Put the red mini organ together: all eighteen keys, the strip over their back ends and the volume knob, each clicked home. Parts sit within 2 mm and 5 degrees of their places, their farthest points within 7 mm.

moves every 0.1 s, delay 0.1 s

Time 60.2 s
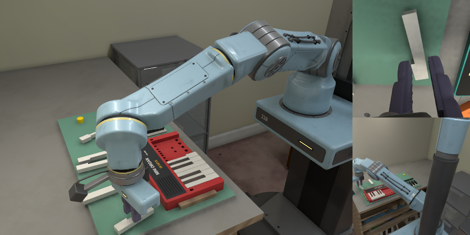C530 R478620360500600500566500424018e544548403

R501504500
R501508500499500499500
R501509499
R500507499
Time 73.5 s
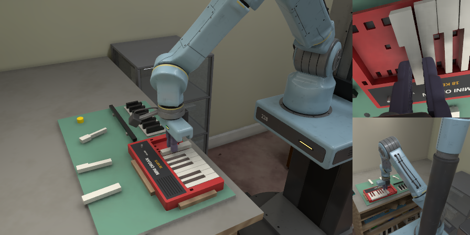C530 R498619415501600499545498411012e554508421

R500505500
hold
hold
hold
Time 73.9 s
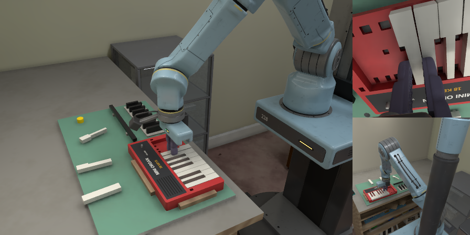C530 R498620415501600498545498411012e554509421

R500500500500500500510
R500500500500500500506
hold
hold
R500499500
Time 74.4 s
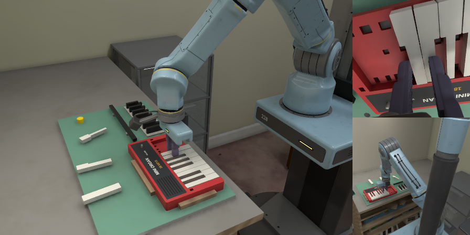C530 R498620415501600498545498411018e554509421

R500495500
R500493500
R501494500
R505496498
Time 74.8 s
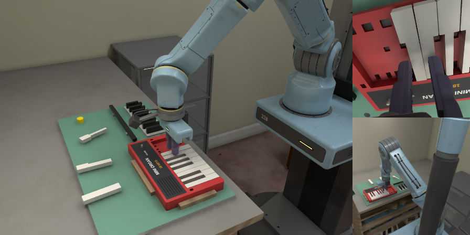C530 R498618415501600498545498411018e555508421

R512499496499500499500
R513503496498500499500
R506507498
R500509500
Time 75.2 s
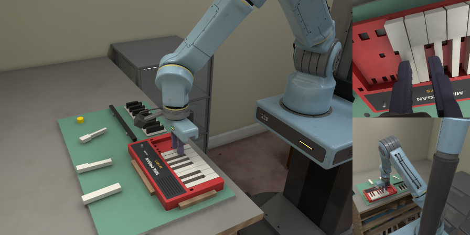C530 R502619413502600497545496411018e556507421

R499509501
R500508501
hold
hold
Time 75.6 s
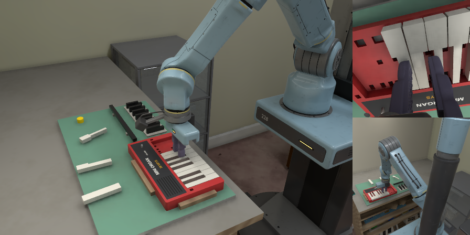C530 R502620413501600497545496411018e555507421

R500500500500500499496
R499493501
R494487503500499500500
R487484505
R476486510500497500500
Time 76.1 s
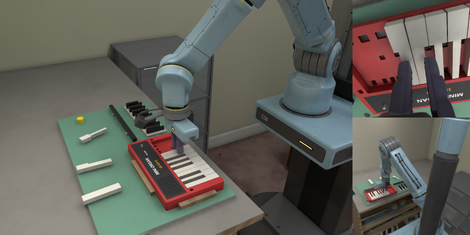C530 R501617414502600497546496411014e556506422

R467489514500495500500
R460493517501494501500
R457497518501494501500
R455499518501494500500
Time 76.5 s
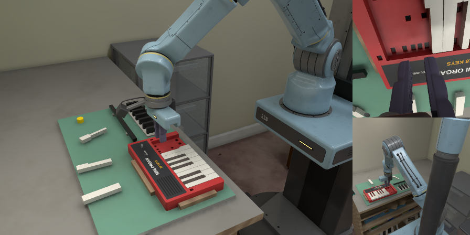C530 R486612420501600498552497415014e547510427

R455500519501494500500
R455500518501494501500
R456500518500494501500
R455500518500493501500
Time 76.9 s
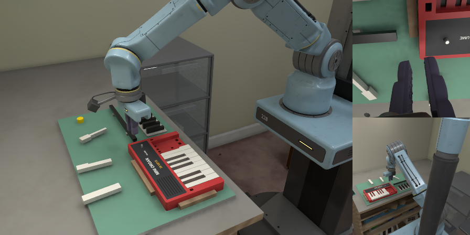C530 R466612428501600499560498420014e534520433

R455501519501493501500
R458505518501494501500
R461509516501495500500
R469512512500496500500
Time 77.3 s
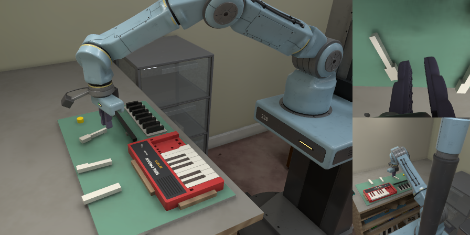C530 R447614437501600500567499426014e522536441

R478514508500497501500
R488512505500498501500
R494510502
R498506501
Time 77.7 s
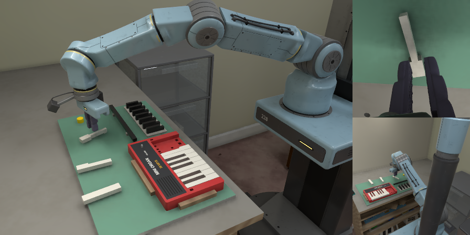C530 R439619440501600500570499429014e517545445

hold
hold
hold
hold
R500504499
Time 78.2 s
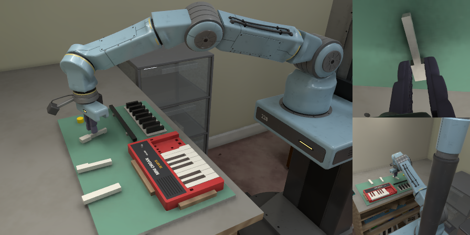C530 R439620440501600500570499429014e517545445

R500508499
R500509499
R500506500
R500503500
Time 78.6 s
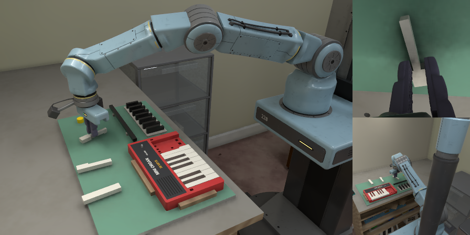C530 R439623440501600500570499429014e517547445

hold
R501500499
R501500499500500500486
hold
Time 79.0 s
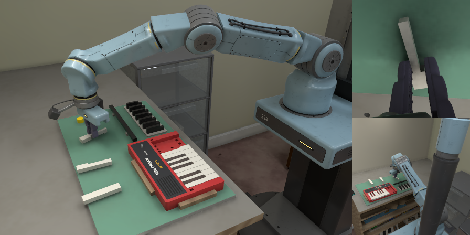C530 R439624439501600500570499429010e517547445

hold
hold
hold
hold
R500496500
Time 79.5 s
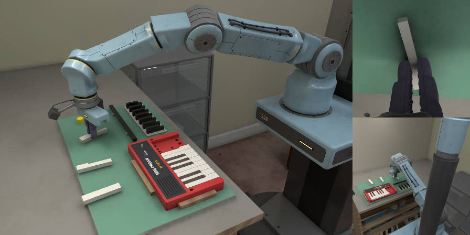C530 R439624440501600500570499429007e517547445

R500492500500499500500
R502486500500497500500
R505483499500494500500
R513481496500483500500
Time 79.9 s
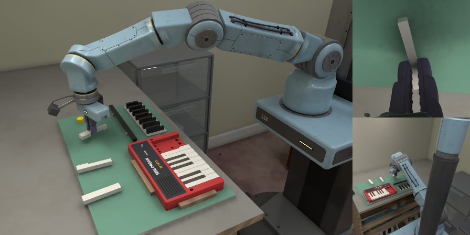C530 R440618439500600500573499432007e518543444

R522483493500471500500
R532486489500459500500e519457501
R538491488500451499500
R540495487500447499500
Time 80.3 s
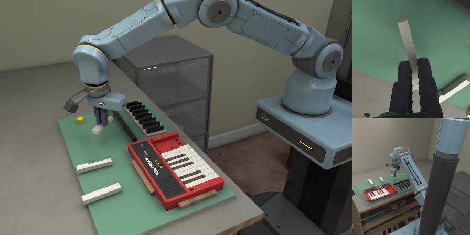C530 R452612435500600499598500483007e526526445

R540498487500447500500
R540500487500448500500
R540500487501447499500
R540500487501447499500
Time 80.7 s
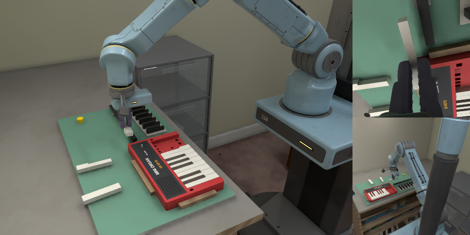C530 R470612429500600499581500558007e534512447

R540500487500447500500
R539500488500448500500
R539500487500448500500
R537500488500451500500
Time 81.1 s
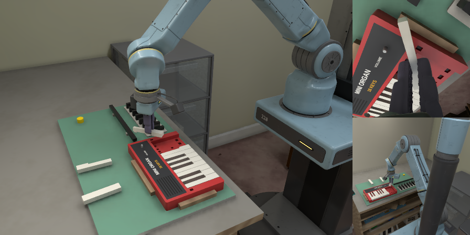C530 R487612424500600499515501599007e540504451

R535500489500454500500e508489509
R528506491501463500500e502495506
R519511493500475500500e498501501
R511514495500485499500
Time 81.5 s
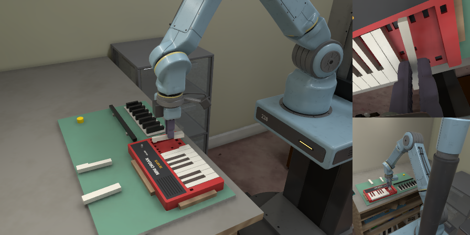C530 R499614419500600499460501592007e542501454

R505511498500493499500
R501506500500498500500
hold
hold
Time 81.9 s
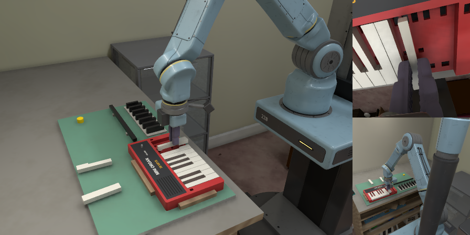C530 R501617419501600499455501589007e541503453

hold
R500500500504500502500
R500500500506500504500
R501501499505500503500
R500502500
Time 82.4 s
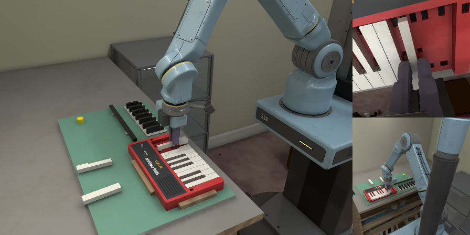C530 R501617419497600505455494589007e543502448

R500505500
R500507500
R500506500
R500504500
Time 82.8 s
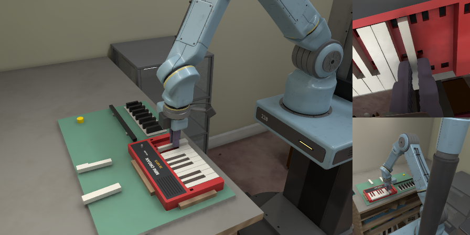C530 R501619419497600506455493589007e542503448

R500502500
hold
hold
hold
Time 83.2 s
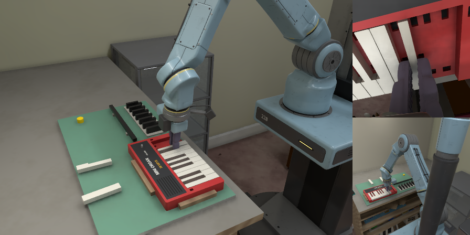C530 R501620419497600506455493589007e542504447

R500500500500500500510
R500500500500500500507
hold
hold
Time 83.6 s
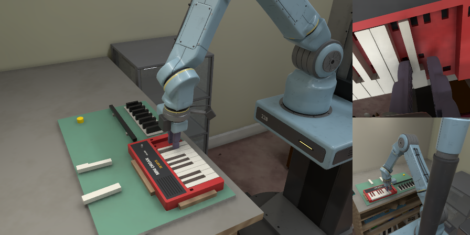C530 R501620419497600506455493589017e542504447

R500498500
R500495500
R500493500
R499494500
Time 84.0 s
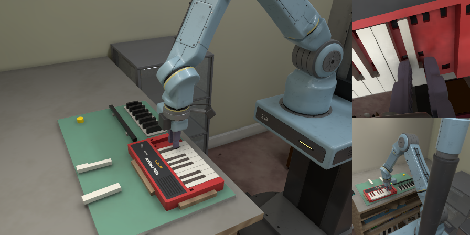C530 R501619419497600506455493589014e542503447

R497497502499500499500
R493500505497500498500
R493503505497500498500
R497506502
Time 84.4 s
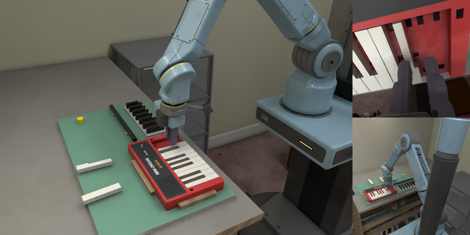C530 R498618421499600503455497589014e540504451

R501508499
R501510499
R500508500
hold
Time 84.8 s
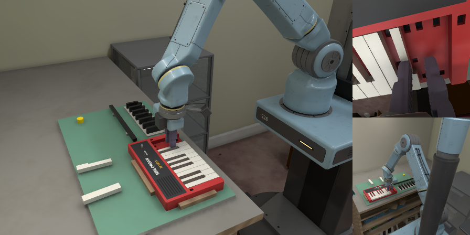C530 R499620420499600502455497589014e539505451

hold
R500500500500500500504
R499493500
R494486498
R487484495
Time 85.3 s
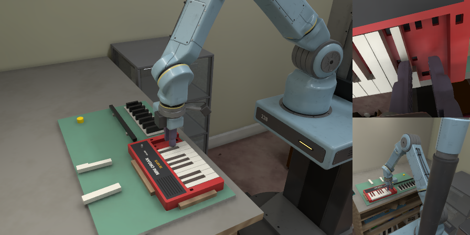C530 R498617420499600502455498589018e540504452

R476487490500501500500
R465489486
R458493484499501499500
R454497482499502499500
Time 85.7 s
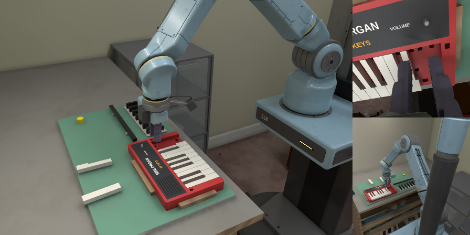C530 R484612415500600502456498590018e536509450

R453500482
R454501481499501500500
R456505483499501500500
R460509485499501500500
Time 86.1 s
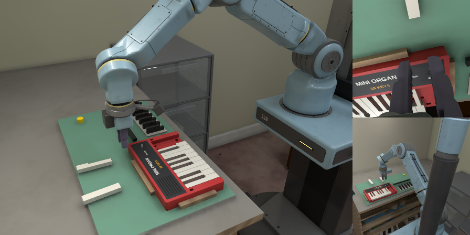C530 R466613408501600501458500591018e528520446

R468512487499501500500
R476514490
R486513495499501501500
R494511497
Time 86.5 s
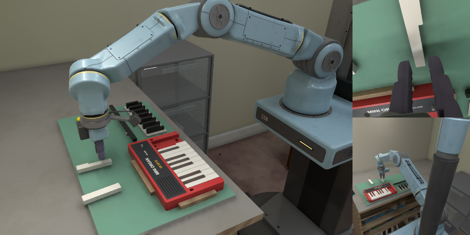C530 R453619403501600500459501591018e520540441

R498505499
hold
hold
hold
hold
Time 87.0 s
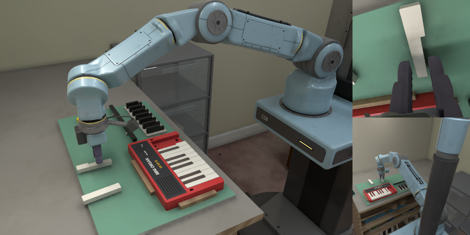C530 R453620403500600499459501591018e520541440

R500504501
R500507501
R500508501
R499506501
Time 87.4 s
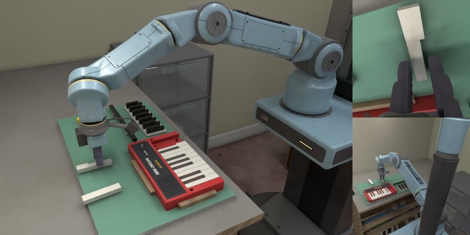C530 R453622403501600499459501591018e520542441

hold
hold
R500500500
R500500500500500500482
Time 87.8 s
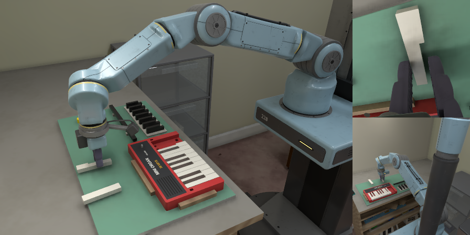C530 R453623403500600499459501591018e519543441

hold
hold
hold
hold
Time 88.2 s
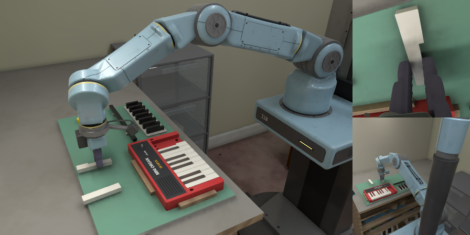C530 R453623403501600499459501591012e519543441

hold
R500497500
R500492500
R501486501500502500500
R503483502500507499500
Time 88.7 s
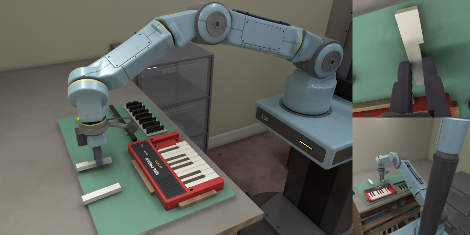C530 R453620403500600499460501592012e520541441

R509481505500519499500
R515483507500531500500
R520486510500541500500e514467505
R521491511500546500500e514470503
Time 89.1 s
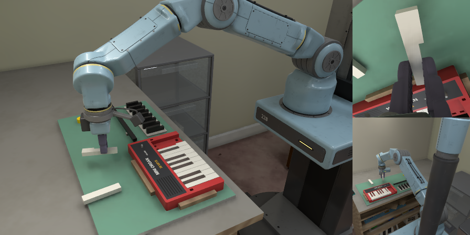C530 R458613406501600499501501600012e525529442

R522495512500549499500
R523497511500550499500
R523499512501551499500
R524500513501552500500
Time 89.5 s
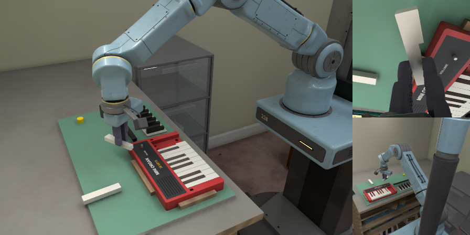C530 R468612411501600499569500572012e532518441

R525500513500555500500
R526500514500557500500
R526500514500558499500
R526499513501557499500
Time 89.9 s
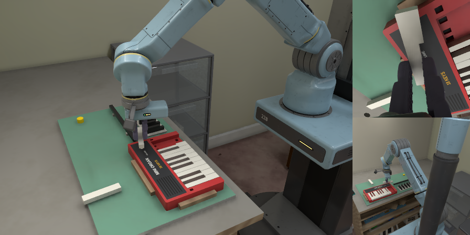C530 R479612417501600499600499496012e541510436

R526499513501556500500
R525500512500553500500
R522502512500549500500e517492490
R517508509501538500500e510498491
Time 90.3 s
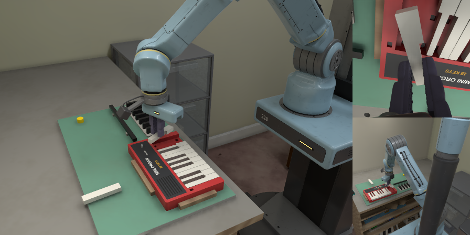C530 R490612423501600500568499426012e550505430

R512512506501527500500
R506513503500515500500
R502510502500506500500
R501505501
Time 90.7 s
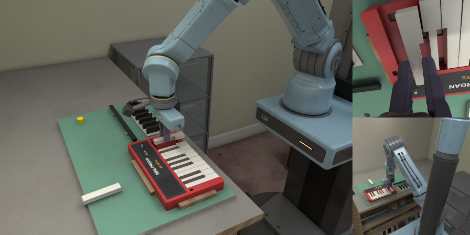C530 R493617424501600500545500411012e551507427

hold
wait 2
R500501500
R500503500
R500506500
